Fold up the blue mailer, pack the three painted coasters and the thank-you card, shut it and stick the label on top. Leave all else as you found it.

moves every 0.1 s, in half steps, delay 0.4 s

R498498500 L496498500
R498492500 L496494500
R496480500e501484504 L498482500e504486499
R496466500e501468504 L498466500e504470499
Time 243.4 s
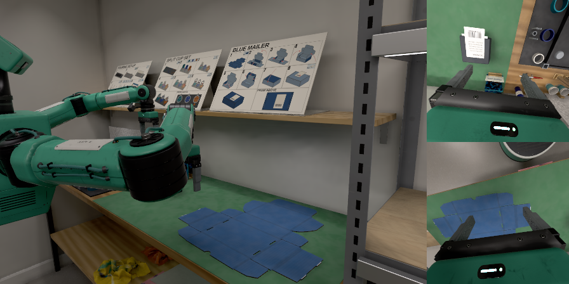C511 R476574459499600500433500574110e474532367 L423557583499600500432500574110e333515602

R498454500e503460504 L496452500e504460499
R498450500e503458506 L496450500e504458499
R496456500e503460504 L496456500e504462499
R498460500e501462504 L498462502e504464500
R498456500e503458504 L498458502e504460500
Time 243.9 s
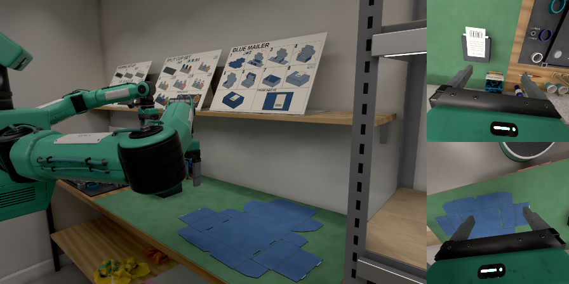C511 R476569459499600500433500574110e474528367 L423552583499600499432500574110e333512602

R498454500e501454504 L496454500e502458500
R496454500e501456504 L496454500e502458500
R496460500e501458504 L496460500e502460500
R498472500e502462502 L498472500e502466500
R498486500
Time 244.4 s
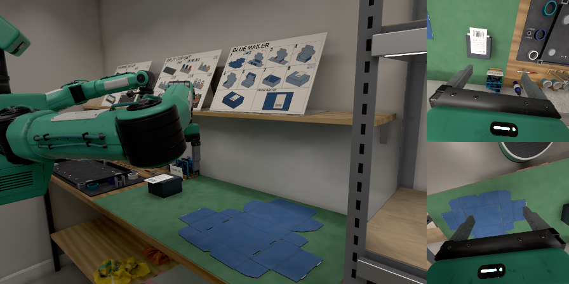C511 R476557459499600500433500574110e474517367 L423540583499600499432500574110e334500602

hold
hold
hold
hold
L496496500
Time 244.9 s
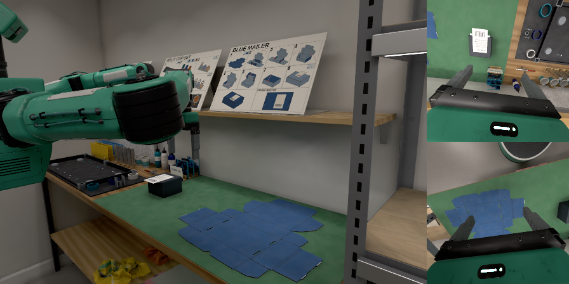C511 R476550459499600500433500574110e474507367 L423534583499600500432500574110e333491602

B501493498
B501482494
B502470491
B503459487
B504449484
B504442481
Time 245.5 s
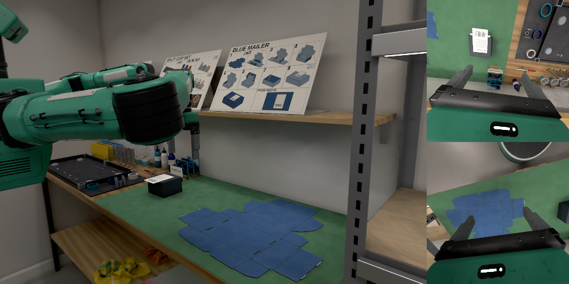C511 R476550458499600499433500574110e474508366 L423533582499600499433500574110e335491602

B504438480
B504436480
B504438480
B504441481
B503447483
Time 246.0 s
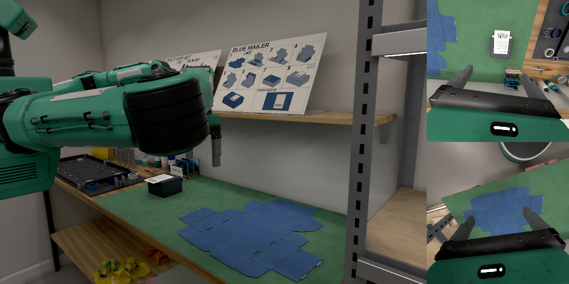C511 R494550434499600499437500578110e487508342 L447533561499600499437500577110e359491585

B503455486
B503467489
B502479493
R493496507 B500491497
hold
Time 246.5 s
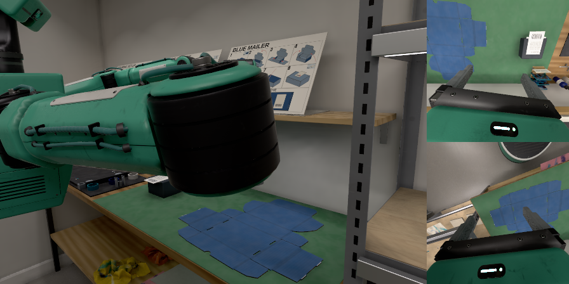C511 R515550399499600500443499582110e501508309 L478533529499600500442499582110e391491560

hold
hold
hold
hold
L496498500
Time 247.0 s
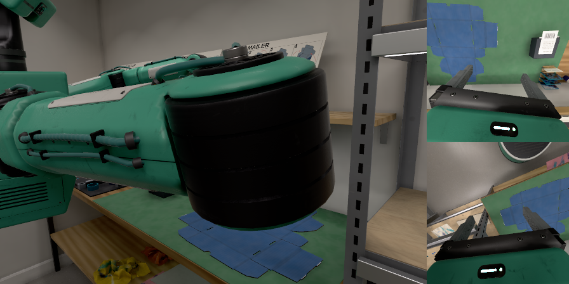C511 R521550388499600500444500583110e506507298 L487533519499600500444500583110e400491551

hold
hold
hold
hold
R496498501502502500500
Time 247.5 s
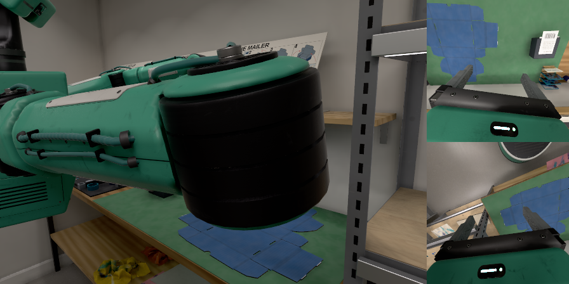C511 R521550388499600500444499583110e505508298 L487533518499600500444500583110e401491551

R491498505504504502500
R487496508509508507500
R482494514515514512500
R478492517518520516500
R473488525524524521500
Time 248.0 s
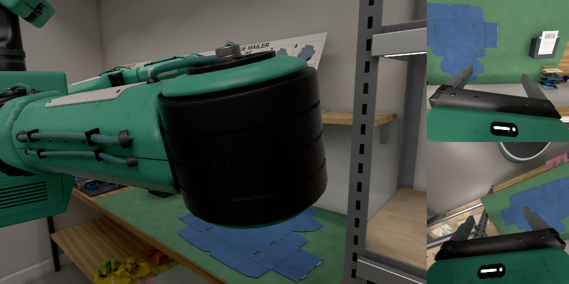C511 R520550389498600501445498584110e505508298 L487533519499600500444500583110e401491551

R470482533529528528500
R467476540530534532500
R464470548534540538500
R461466556535544545500
R462464566532548552500e491504491
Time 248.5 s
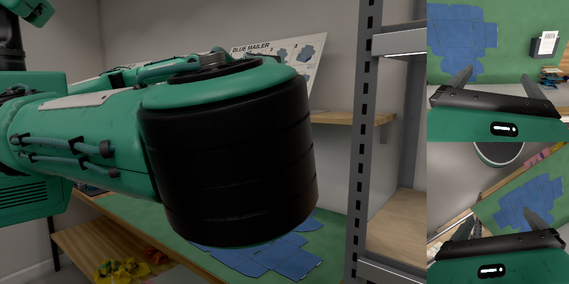C511 R515548394485597519462477590110e503509295 L487533519499600500444500583110e401491551

R463464574529550560500
R466466580524548565500
R469472587521548571500
R473480589515550578500
R479490590510552586500
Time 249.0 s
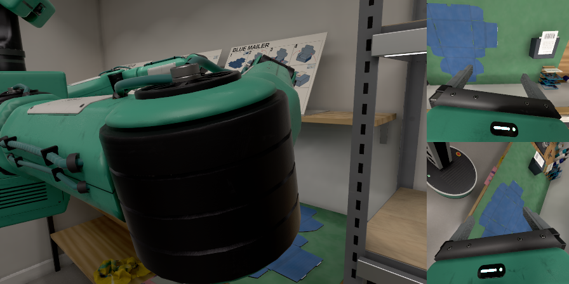C511 R506540408464575555516447583110e499511290 L486533519499600500444500583110e401491551

R487498589505552589500
R500508585498554595500e532514536
R515516578495558602500
R534522569493562608500
R555532557488566613500
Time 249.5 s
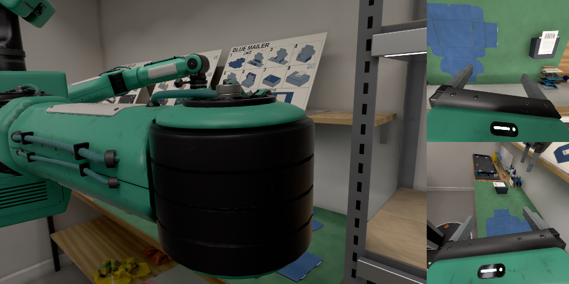C511 R500535432457536583581475553110e503514295 L487533519499600500444500583110e401491551

R579542544488570615500
R597552528488574617500
R606562509489578620500
R604570493490580616500
R592576475491580608500
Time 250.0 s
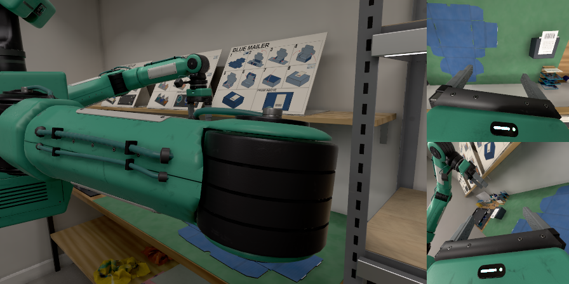C511 R511541450488514598575566499110e510518304 L487533519499600500444500583110e401491551

R575580463490580601500
R558586455490580598500
R535584448489576589500e513498526
R515582443486574583500
R497572441485570577500
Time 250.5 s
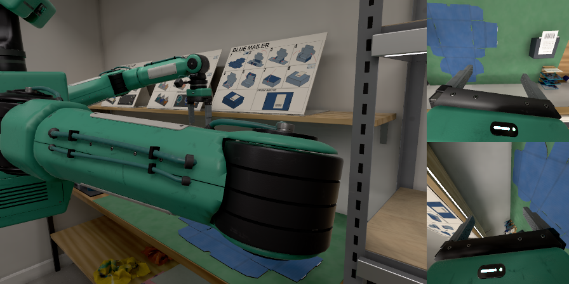C511 R538560449534538586466590474110e513522310 L487533519499600500444500583110e401491551

R481568441481568570500
R471556444480562562500
R462544447479556556500
R458536450478550550500
R455526456479544542500e509496521
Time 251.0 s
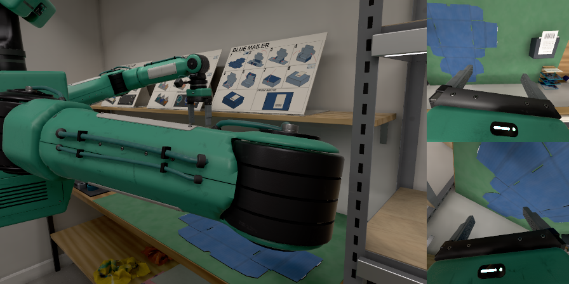C511 R544582434536578552407533515110e516523315 L486533519499600500444500583110e401491551

R456516462479538536500
R460508469480532532500
R465504474483526526500
R470502478485520520500
R478500485490514515500
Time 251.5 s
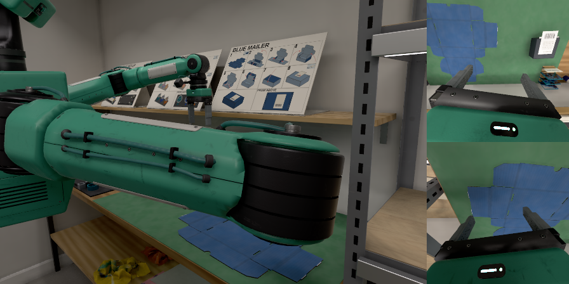C511 R534592421512597522418498557110e517524318 L487533519499600500444500583110e401491551

R485498490493510509500
R491498495
hold
hold
hold
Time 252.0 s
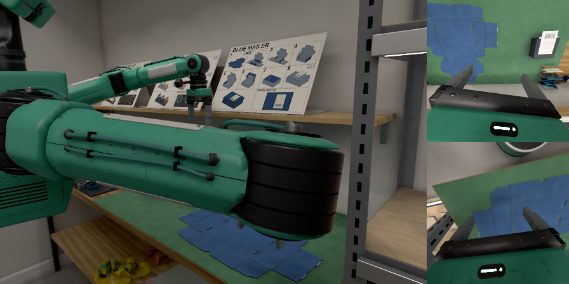C511 R526594415495600508432491573110e518524320 L487533519499600500444500583110e401491551

hold
hold
R498496500
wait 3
R492532503500500500460 L487528456498496498460
R489566507500500500460 L477556410497492496460
R494580503500500500460 L474572396497492496460
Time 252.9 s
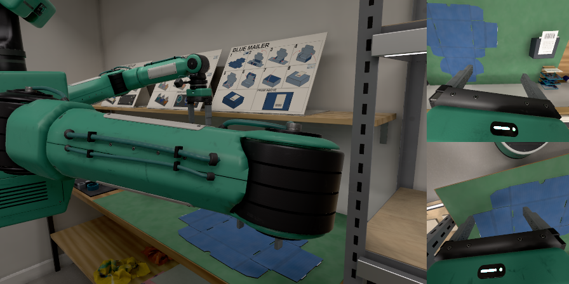C511 R525593414494600507433491574110e518523320 L486533519499600500444500583110e401491551

R500574498500500500467 L474576400497492496469e521532496
R501546494 L471586406494492497500e523534495
L472588414494492497500e525540493
L473596422494494497500e527546491
L475602428497494496500
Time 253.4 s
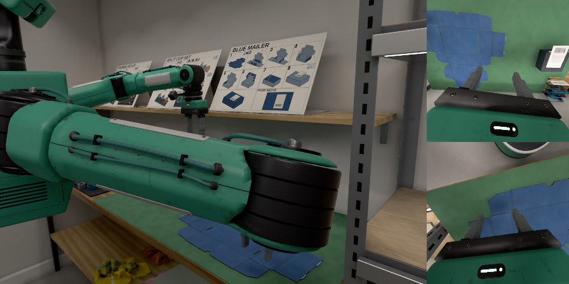C511 R525607415494600506433491574055e518528322 L483546501502600498440502580058e403495551

L477610439496494498500
L480616449496496498500
L483620462e520566488
L487620476498498498500e516568486
L489626489e507574489
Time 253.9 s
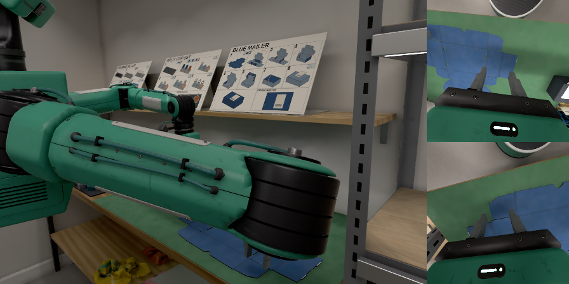C511 R525611415494600506433491574050e518530322 L476572480505600495435507575050e409506549

L490618501e501568490
L494574503
hold
hold
hold
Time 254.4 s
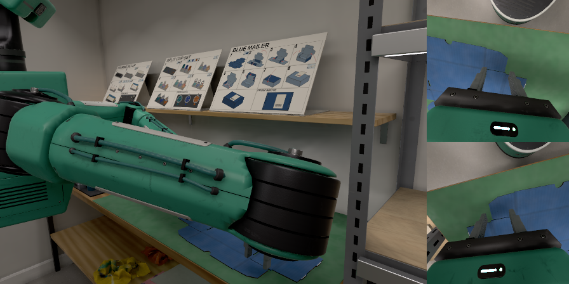C511 R525611415494600506433491574050e518531322 L473606472505600494433508574050e414524546

L498498502
hold
L496498501
L496498501
hold
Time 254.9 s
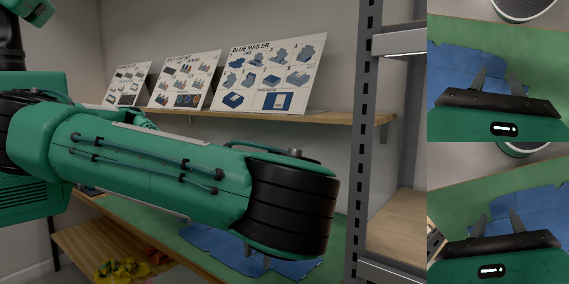C511 R525611415494600506433491574050e518530322 L473612473506600494433509574050e414530545

hold
R500514502 L500516504
R502530502 L501534506
R500536502 L501540504
R498530502 L500532502
R496518501 L498518500
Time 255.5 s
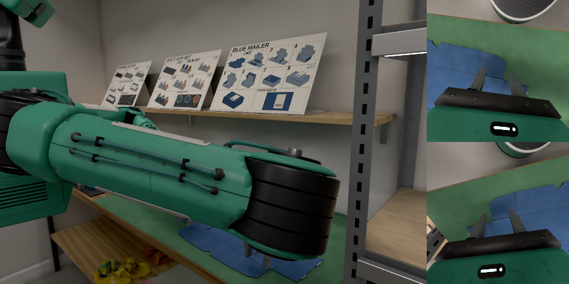C511 R525611415494600506433491574050e518531322 L473612473506600494433509574050e414530545

hold
hold
R496506503 L500510498
R491504507 L503504494
R489504511 L507502489
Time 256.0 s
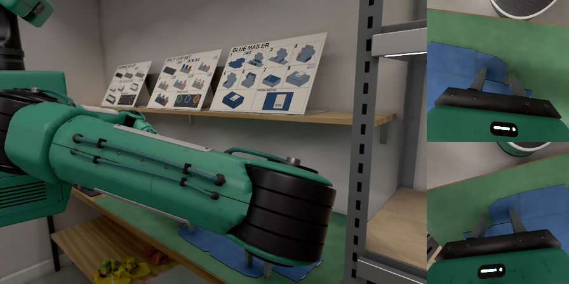C511 R525618415494600506433491574050e518534324 L473618474505600495433508574050e414533544

R484502514e504500513 L510502485
R486500512 L507500489
R487498510 L502496496
R474494513504504502500 L489494511497502496500
R453492522504506502500 L475490527499508496500e469484526
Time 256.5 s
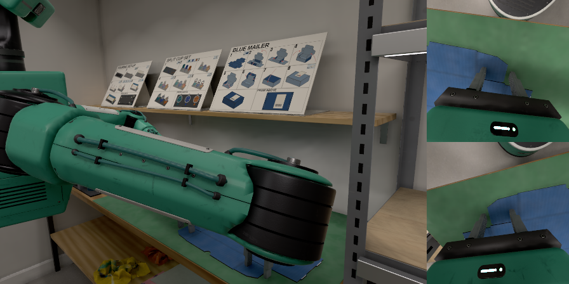C511 R525618415495600505433493574051e519534325 L474618473504600495433507574050e416533543

R427490535502510500500 L456490547498512498500e451480536
R410494545502514500500 L444494560498514500500e434482544
R401496550502516500500 L439498567498516498500e424484545
R405498549502516502500 L442498565498516498500
R422498541502512502500 L453498551500514500500
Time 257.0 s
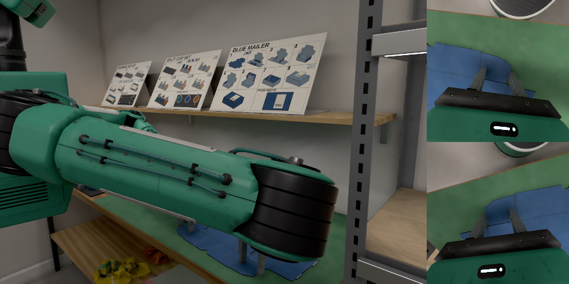C511 R520617418494600506435492576051e519534327 L472617475505600494435508576051e413532546

R442498529502508500500 L466498534500510500500
R466498514 L482498518
R487500504 L491500507
R501500492 L493500507
R512494485502502502500 L492494517
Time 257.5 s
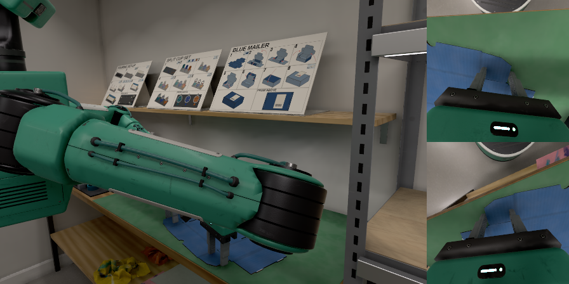C511 R498617429496600506445493584051e521539339 L458617492505600493445508583051e395528556

R535474480e499476472 L497474540
R561458479e502460468 L508458563
R585466482 L522466585
R600484486 L532484597
R606496491 L540496600e492490503
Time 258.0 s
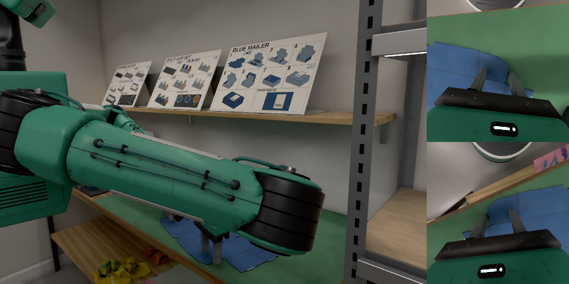C511 R495617429495600507447492585050e521540339 L455617496505600493447508584050e389527558

R599498494 L539498591e502490500
R561496495 L523498557
R519496496
R498498498
hold
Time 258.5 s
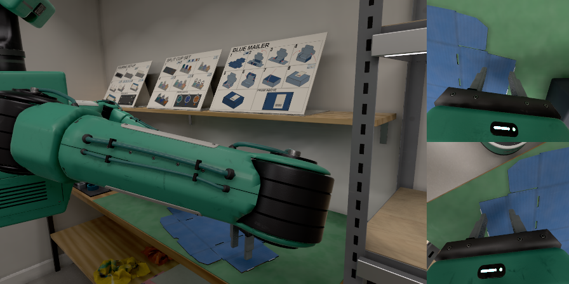C511 R518611426495600507448491585050e521533332 L461611519505600492447509584050e381522561

hold
hold
R498500500 L500500498
R498500500
hold
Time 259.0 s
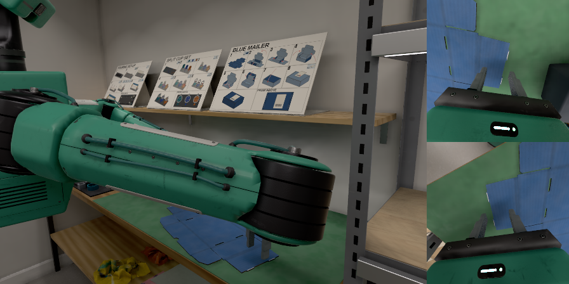C511 R527610425495600507448491585050e521532331 L464610526505600492447509584050e381521561

L498498498
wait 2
R496518501 L498518498
R494536503 L499536496
R494538503 L499538496
R498526502 L500526496
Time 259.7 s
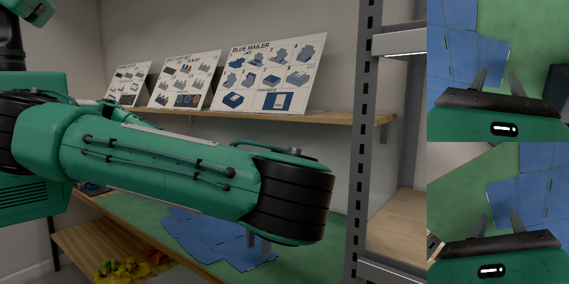C511 R527611425495600507448491585050e521532332 L465611526505600493447509584050e382521561

R496512503 L501512494
R493506507 L503506490
R490506513 L506506485
R488504517 L508504481
R488504515 L506504485
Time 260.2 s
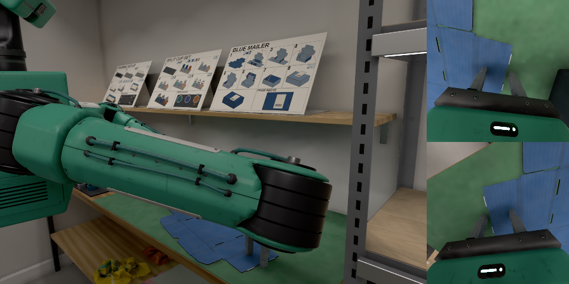C511 R526618426495600507448491585050e521536333 L465617525505600493447509584050e383525560

R493500509 L503500490
R493490507 L501490492
R493478507 L501478492
R491464509 L503464488
R486458512e505482507 L506458483e506480501
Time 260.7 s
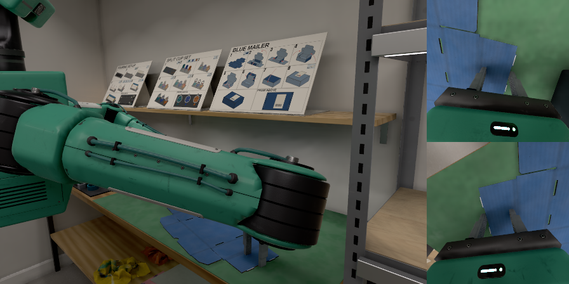C511 R525618427496600505448494585052e522536336 L466618523504600494447507585051e386525559

R483456522 L511454475
R478454532 L518454468
R473458541 L523458459
R468466546 L528466451
R468480546 L526480453
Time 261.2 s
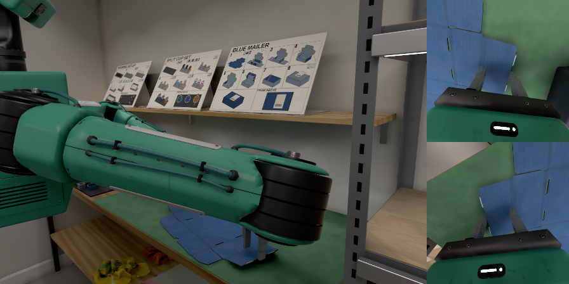C511 R524612428496600506448493585052e522534335 L466612522504600494447507584052e385522560

R475492537 L521492462
R483500522 L513500477
R496504503 L500504496
R516512470 L480512530e475502509
R539518444 L469518559e454502516
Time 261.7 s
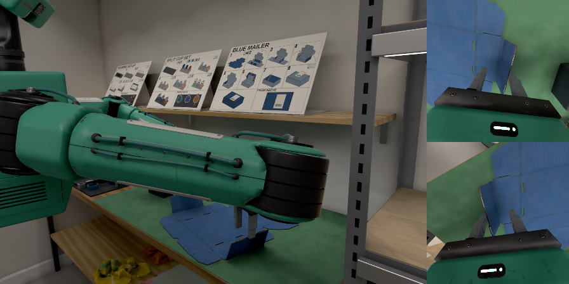C511 R519602437496600506448493585051e524531343 L472601513504600494447507584051e392518558

R563516461 L495514572e470502510
R577504495e501496504 L531504572
R577500530500500498500e509492541 L561500558
R567506548500500496500 L572508537502500496500
R540514565503500490500 L576514505507500493500
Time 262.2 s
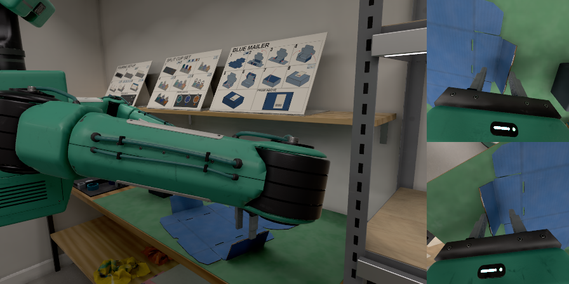C511 R521603434495600507448492585050e523531339 L470603517504600493447508584050e389518559

R513520576506500487500 L573520477511498489500
R489538571505500489500 L560538457509498491500
R477550558503502492500 L540550455505500495500
R482536532 L520536470
R493510511 L505512489
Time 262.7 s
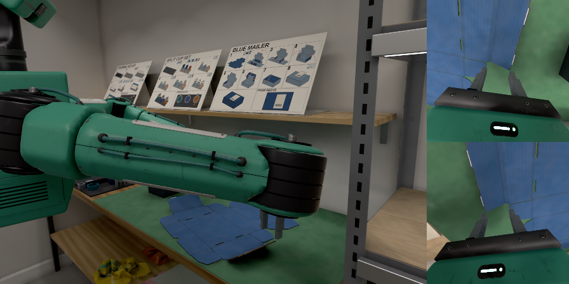C511 R539606443498600508447492585050e525532348 L486606530507600494447509585050e397520556

R496498500
hold
hold
hold
R498516502 L500516498
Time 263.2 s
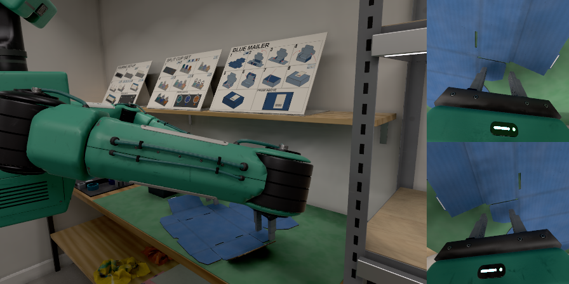C511 R537615455503599510448493585050e524537360 L496614522511599499447507585050e407526550

R498528504 L500528498
R495522507 L501522494
R493508511e500500518 L505506491
R490506517 L508506485
R488506519 L510506481
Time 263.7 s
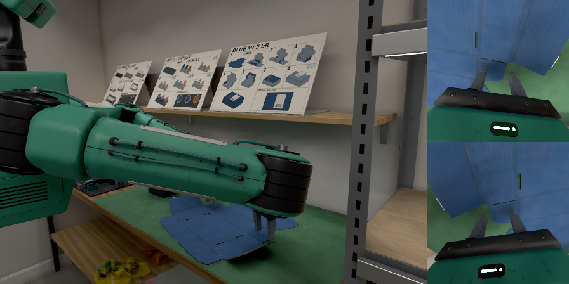C511 R537616455503599510448493585050e524538360 L496615522511599499447507585050e408527550

R490504513 L508504483
L508502485
R495496505 L506496487
R495488505 L506486487e504494499
R493476507 L506474485e506486499
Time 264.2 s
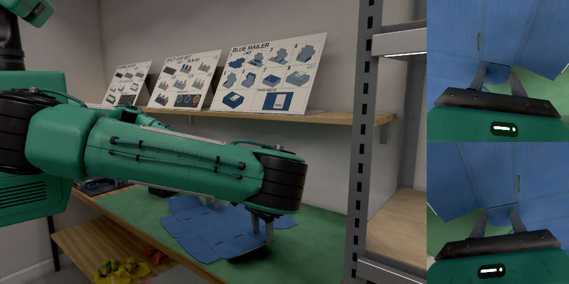C511 R535618457504600509448494585049e524538363 L496618521510600500447505585052e410528548

R489464511 L506462483
R482456518 L507458477
R479454526 L514456471
R476462531 L516462466
R478474528 L514472469
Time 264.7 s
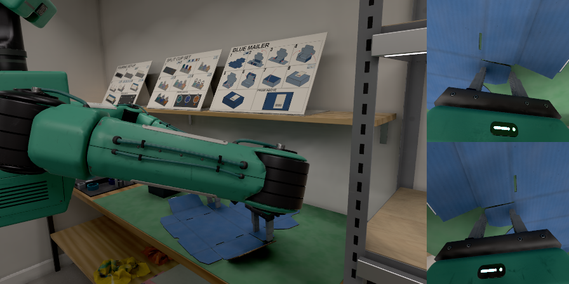C511 R536616457504600509448495585052e524537363 L497616520510600500447505585052e410526548

R501496492 L491496507
R524524455 L470522545e463512522
R524554455 L471554543e474528513
R506568483 L486570512e499538496
R493550507 L503550488
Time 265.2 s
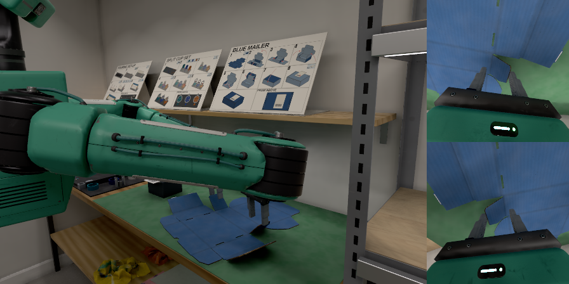C511 R533605462505600509447495585051e525533366 L500605515510599500447505585051e412521548

R487512521 L515510478
R485480522504500500500 L513478477497500496500
R485464520510498503500e503488504 L508464481493500495500
R481450526513498508500 L513452473489502493500
R476450533515498508489 L517452464487502490489
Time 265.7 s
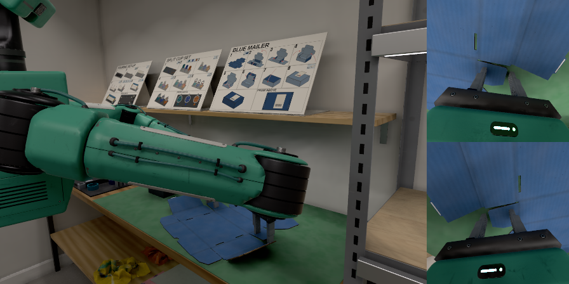C511 R536618456503599510448493585051e524539361 L496617521511599499447507585050e409527549

R471458541517500510500 L521460458483502490500
R475466539519500512500 L523468462481500490500
R473476541521500513500 L523474459479500487500e498508500
R469486542523500513492 L524486455478500485492e502518496
R469502540526500515500 L524500455474500483500e494536497
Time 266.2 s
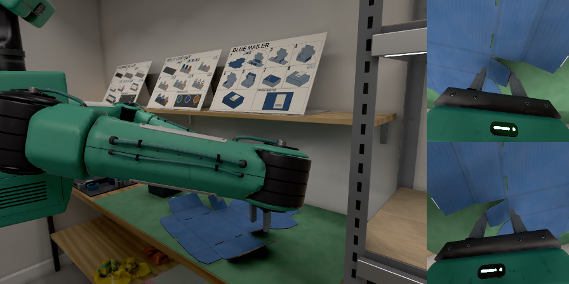C511 R533609461500599516447487584044e525536362 L499608516515599493448513584044e408525550

R473514539528500518500 L521514458472500482500
R478526532522500515500 L518524468478500485500
R482530528517500510500 L515530474483500490500
R485530520511500505500 L511530477491500495500
R490528513 L508526483496500498500
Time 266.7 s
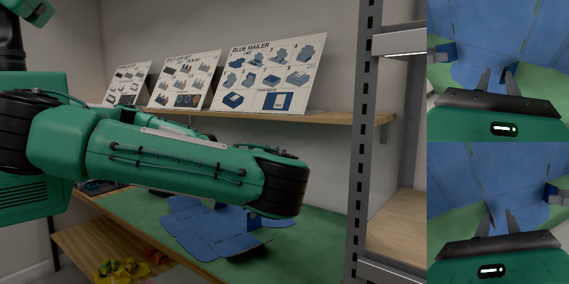C511 R526604472489593535451464579035e524540362 L506604505526593474451536579034e408529550

R493522505 L503520490
R496516501e499502512 L501514494
Re501498510 L498508498
R498502500498500500500 L498504498502500500500
R500486496489500495500 L496488501509500505500
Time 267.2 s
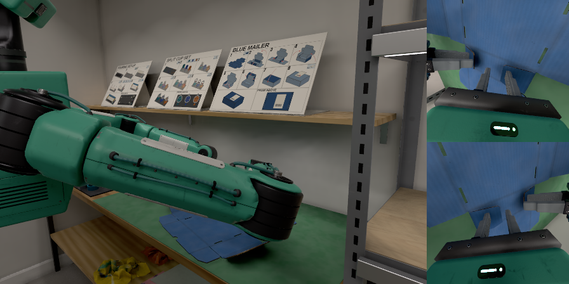C511 R522612479481586547454450574034e521549362 L511611498533586462454550574034e407539547

R503466490481500488500 L493468507519500512500
R508452481476500485500 L488452517524500515500e527440497
R511446473474500483500 L481446522526500515500e522434499
R503436474472500482500 L478436515528500518500e523432495
R490434481472500482540 L473434507526502517516e521434493
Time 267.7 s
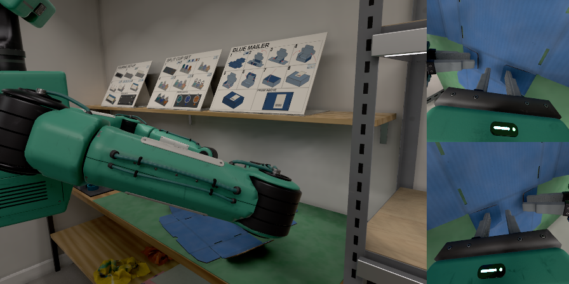C511 R522612479482588544454453575034e521547364 L511612498532588465453547575034e409538547

R465470490471500486540 L450456516521516511500
R444514495473500491540 L426486531514532504500
R439542501477500493524 L411502537508542501500
R449554502481500494500 L412504527508546501500
R462566499486500496500e486522545 L421504502510552501500e455490519
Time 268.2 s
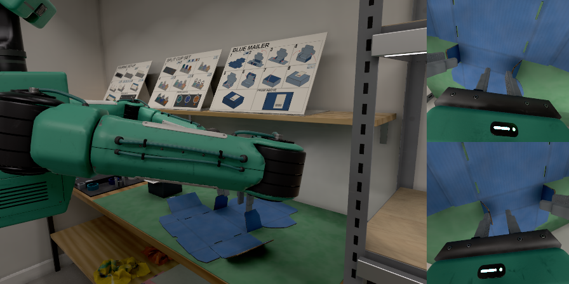C511 R523598474497598522448480583044e525533370 L506597502518597487449521583044e414520546

R474568499490500497500e485526536 L432506480512560503500
R486552498 L446506463512562503500
R494534497 L455508454512562501500
R498524498 L464510449512560501500
R498520498 L468512448512560501500
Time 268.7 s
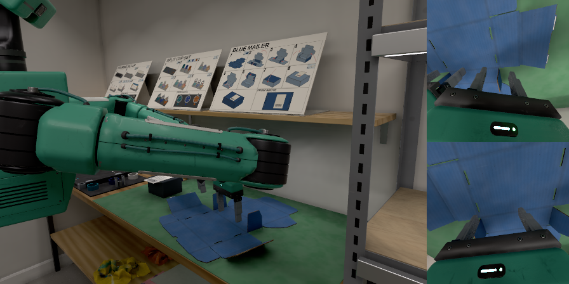C511 R510609473503600502447500585090e522535382 L485596508513599491485511598050e399516555

R498520498 L467516442512562501500e536494482
L465522437512560501500
L462530433512556501500
L460542429510550503500
L460554429508542503500
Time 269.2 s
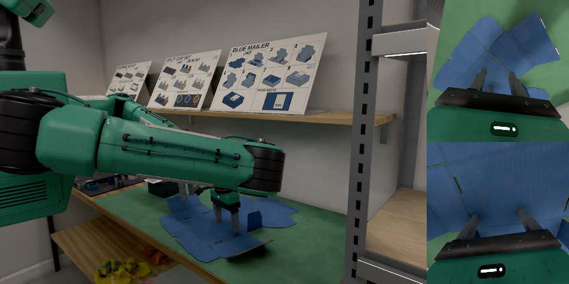C511 R508617473504600501447501585089e521539385 L473599496508600496541500591050e401515554

L468558436506532501500
L481536461502518500500
L494512487500506500500
hold
hold
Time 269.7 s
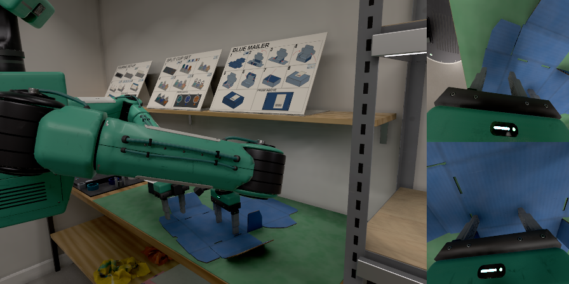C511 R508618473503600502447500585089e521540384 L463609478506600503580494560050e413519547

L498498502500500500500
hold
R498518498 L499508506
R498522498 L498526514
R498524498 L498528518
L504514515
